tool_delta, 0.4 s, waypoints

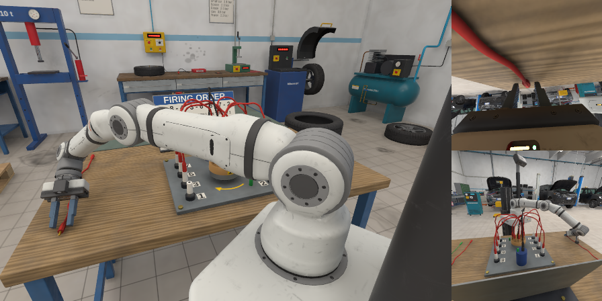R -465 455 520, 17 61 -77, 98 0 22, 32. Base. Camera 475, 0 40 91, 100 0 0

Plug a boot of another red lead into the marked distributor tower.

R502501507501500500500 B500500500
